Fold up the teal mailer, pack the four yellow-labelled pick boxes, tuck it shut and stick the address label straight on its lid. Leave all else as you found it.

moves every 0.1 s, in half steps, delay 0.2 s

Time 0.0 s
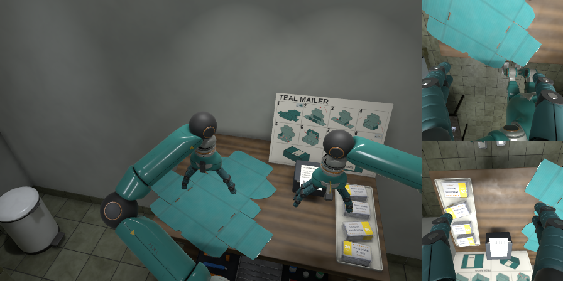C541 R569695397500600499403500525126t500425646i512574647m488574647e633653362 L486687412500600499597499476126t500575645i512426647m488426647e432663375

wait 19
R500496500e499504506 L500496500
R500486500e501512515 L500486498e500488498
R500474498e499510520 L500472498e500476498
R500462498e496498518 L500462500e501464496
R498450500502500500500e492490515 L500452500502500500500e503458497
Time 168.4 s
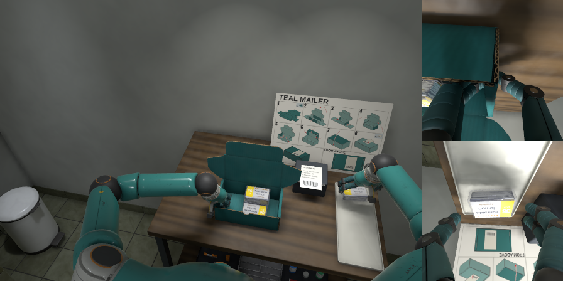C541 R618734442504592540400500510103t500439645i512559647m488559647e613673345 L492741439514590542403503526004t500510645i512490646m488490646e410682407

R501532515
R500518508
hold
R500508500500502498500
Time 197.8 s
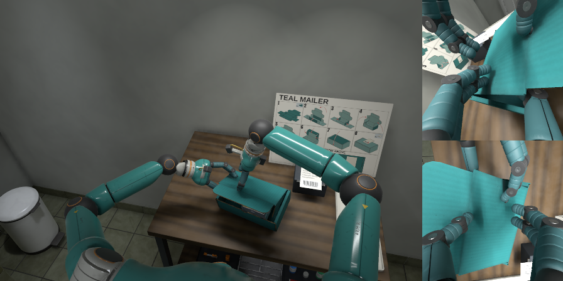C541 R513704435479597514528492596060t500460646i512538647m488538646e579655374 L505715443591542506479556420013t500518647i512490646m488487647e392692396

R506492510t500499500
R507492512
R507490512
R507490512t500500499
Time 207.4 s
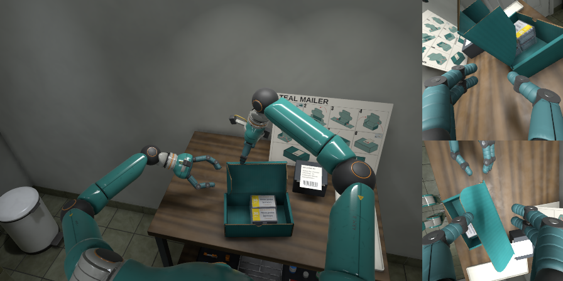C541 R517683444481597518537490592061t500460646i512538647m488538646e573644376 L488716449589544493466556425048t500533646i512468647m488468647e390693394

L511532542514520530500
Rt500501499 L513532542514520530500
L513532540514520530500
L511532540514520530500
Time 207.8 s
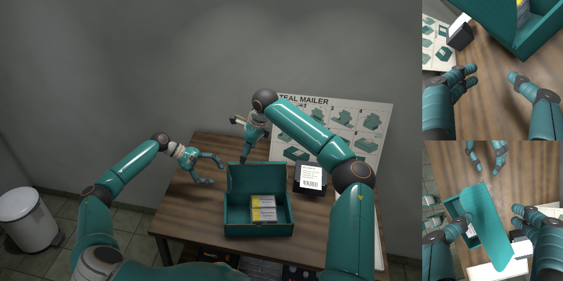C541 R517683444481597518538490592061t500460646i512538647m488538646e573644376 L490722457577562485444554437048t500533646i512468647m488468647e402687403

Rt500501500 L509524531511516523500
L505512515507508512500
Rt500502500
hold
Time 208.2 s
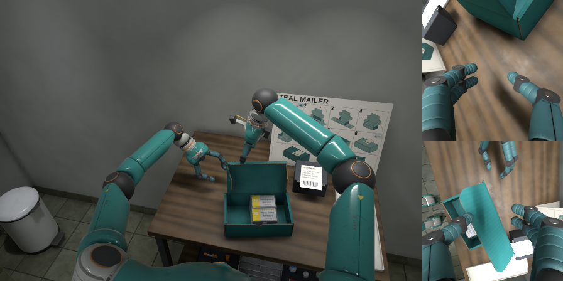C541 R517683444481597518538490592061t500460645i512538647m488538646e573644376 L492728464562576481428547449048t500533646i512468647m488468647e420681409

hold
R501500496500492500500e505494497 L491498486490486498500t500508500i500492500m500492500
R500496492500486500500 L482498469479474493500t500517500i500484500m500483500e434514483
R500494492500486500500 L476498464478470491500t500524500i500477500m500476500
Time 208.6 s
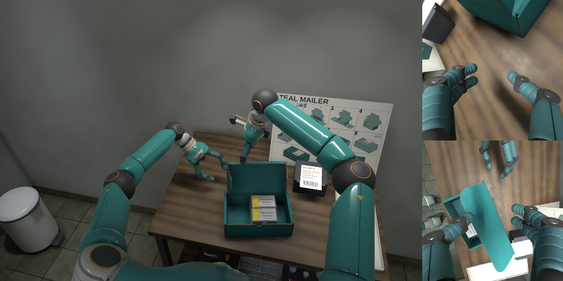C541 R517683443481597517535490593060t500461645i512538647m488538646e573643375 L491728463563576482429546446051t500534646i512467647m488467647e418682409

R498494491500486500500 L478496464478470491500t500525500i500474500m500476500
R500498490500484500500t500501501 L478498464476470490500t500527499i500473499m500473499
R500496490500484500500 L480496464478470491500t500524497i500473495m500472495
R500496490500484500500 L478496464477470493500t500525490i500474489m500473489
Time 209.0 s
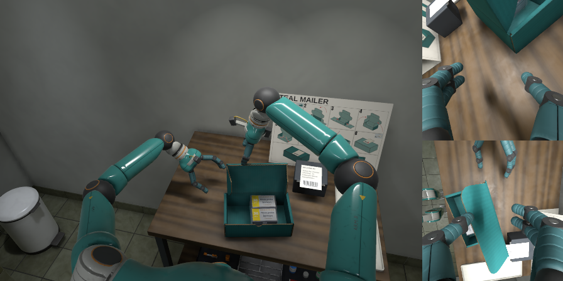C541 R517682441479597515526490596060t500461645i512538647m488538646e574643375 L487728456570570485445540427102t500560646i512441648m488442647e405684405

R498496489498484500500 L478496464477470493500t500517491m500483491
R500496492498486500500 L478496464478470491500t500510494
R500494492500486500500t500499499 L480498462478470491500t500505497
R500494490500484500500 L480498462478472491500
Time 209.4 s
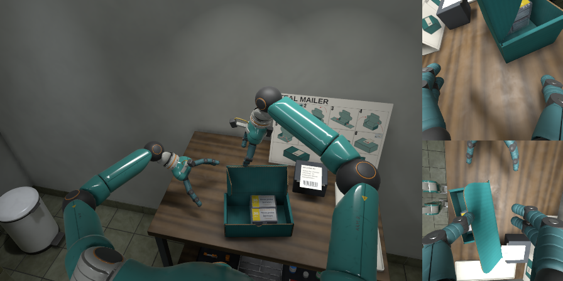C541 R517681439478597512515491599059t500462646i512538647m488538646e575643375 L482726449577563491466528410126t500587638i512413638m488413638e392686398

R500496490498486500500 L480498462478474491500e450490466
R499498494498492500500 L486504464482482490500
L493510461486490489500
L494512462489494487500
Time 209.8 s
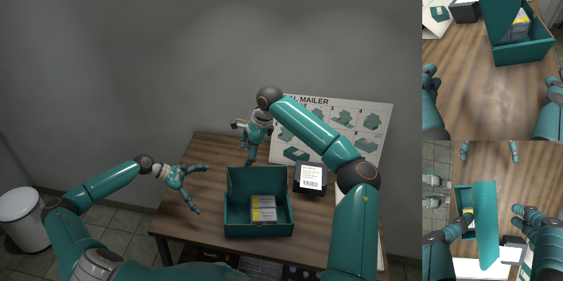C541 R517680437477597509504492600060t500461645i512538647m488538646e575643375 L478726440583556498488513402126t500591636i512411637m488412637e378686388

L494514462489496487500
L495514460489496487500
L497514460491494488500
L497512460491494488500
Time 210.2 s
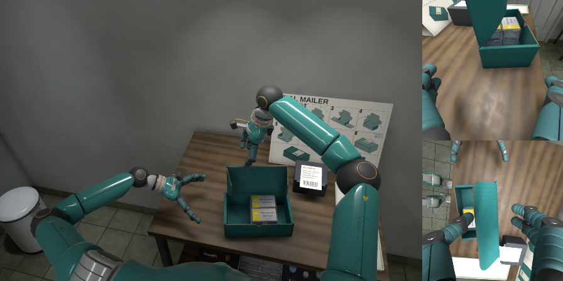C541 R517680437476597509504492600060t500461645i512538647m488538646e575643375 L477729431588548497494506400126t500591636i512411637m488412637e373689381

L496512462491496488500
L505514477494498490500
L514516493497500493500
L516518500499500496500
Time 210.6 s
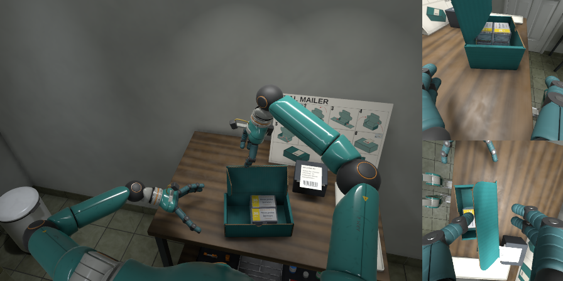C541 R517680437476597509504492600060t500461645i512538647m488538646e575643375 L476731424591541498498500400126t500591636i512411637m488412637e370692376

L516518500499500496500
R500500500 L516516500501500496500
L516516500501500496500
L516516500499500496500
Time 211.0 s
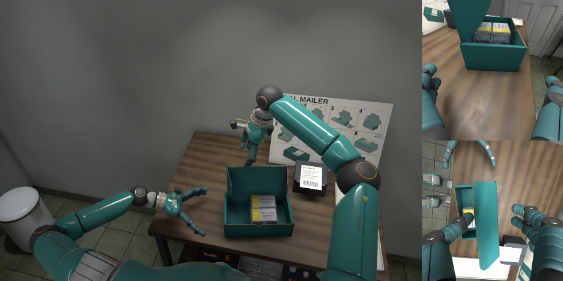C541 R517680437477597509504492600060t500461645i512538647m488538646e575643375 L481735424593537498498500400126t500591636i512411637m488412637e373699376

L516514500499500496500
L510508500
hold
L500500500
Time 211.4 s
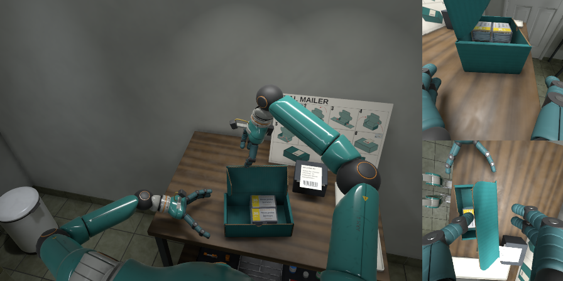C541 R517680437477597509504492600060t500461645i512538647m488538646e575643375 L484737424594534498498500400126t500591636i512411637m488412637e375703376

hold
L504502499t500496502i500503503m500502502
L527506498t500493504i500502501m500502501e515502514
L551508500t500497502i500503502m500502502e530508523
L560508499e535512527
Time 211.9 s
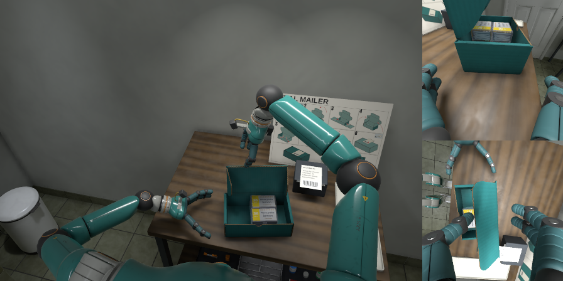C541 R517680437477597509504492600060t500461645i512538647m488538646e575643375 L485738424594535498498500400126t500589637i512412638m488412638e376703376

L554508498e533510524
L548506499e528508521
L539502499e525506516
L523504499e514504509
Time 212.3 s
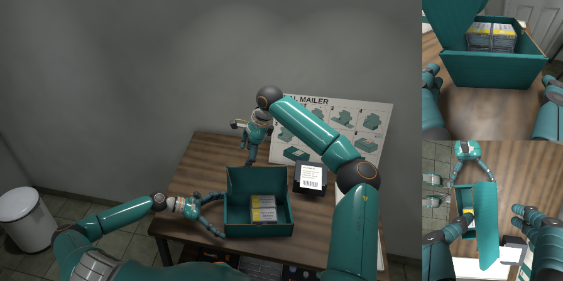C541 R517680437477597509504492600060t500461645i512538647m488538646e575643375 L497739423594534497497500400126t500587638i512414639m488413639e383705381

Le503498503
hold
Lt500495503i500504503m500506504
Lt500487507i500511507m500514507
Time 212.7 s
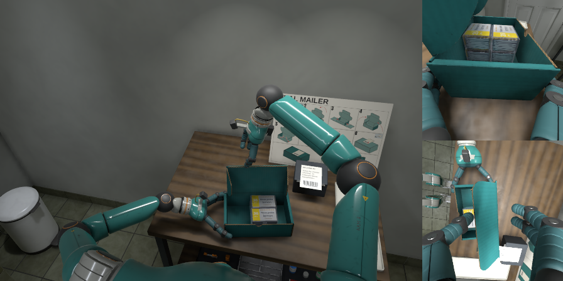C541 R517680437477597509504492600060t500461645i512538647m488538646e575643375 L501740423594534498498500400126t500587638i512414639m488414639e386706383

Li500512507m500514506
Lt500501499i500501500m500501500
Lt500499500i500503501m500499500
Lt500498501m500499500
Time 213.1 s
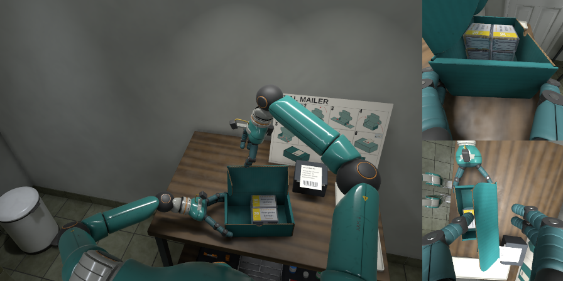C541 R517680437476597509504492600060t500461645i512538647m488538646e575643375 L501740423594535498498500400126t500580642i512419643m488424645e386706383

Lt500496502m500503501
Lt500496502i500503502m500504502
Li500504502
hold
R500500502 L500500502t500496502m500503501
R499500514502504500500 L497500512500504500500
R500500527504510501500 L495500523500510500500
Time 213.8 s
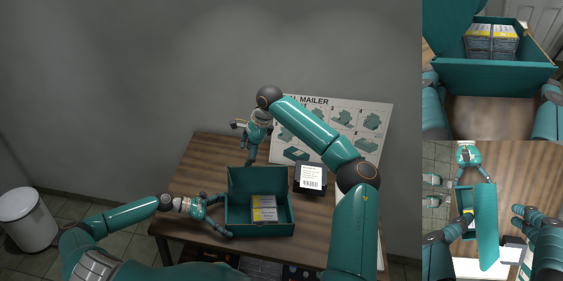C541 R517680437476597509504492600060t500461645i512538647m488538646e575643375 L501740423594535498498500400126t500580642i512420643m488423645e386706383

R498502534504512499500 L493500531500512500500
R500502535504512499500 L491500531500512500500
R499502533506512499500 L491500531500512500500
R501500533506512499500 L493500529500510500500
